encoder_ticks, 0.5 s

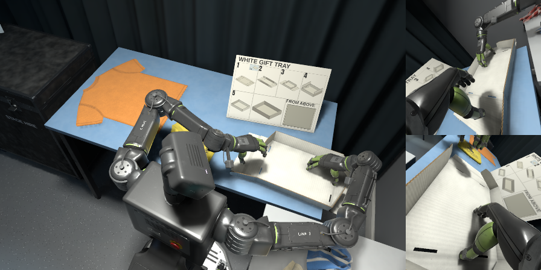R joints 76 62 -63 63 115 -91 -76, 502 -404 815, 2 3 -100, 20 98 3, 96, tips 15 -12 122, 21 106 124, 4 107 125, -12 107 122, -28 105 102. L joints 98 16 -85 122 -132 66 -110, 383 -133 905, 24 -25 -94, -63 69 -35, 72, tips 15 -2 125, 21 -89 126, 4 -89 125, -12 -90 122, -28 -92 108. Torso joints 231. Base. Camera -324 -269 1892, 56 29 -78, 48 -88 1
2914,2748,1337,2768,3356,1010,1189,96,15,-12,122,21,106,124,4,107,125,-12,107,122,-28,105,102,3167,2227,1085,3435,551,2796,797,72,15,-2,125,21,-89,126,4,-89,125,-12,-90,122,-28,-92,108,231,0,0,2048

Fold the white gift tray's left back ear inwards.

2910,2745,1330,2770,3348,1013,1191,88,15,-7,123,21,106,125,4,99,127,-12,107,121,-28,105,102,3132,2205,1067,3525,420,2842,891,70,15,-5,124,21,-89,126,4,-90,125,-12,-90,122,-28,-92,109,231,0,0,2048
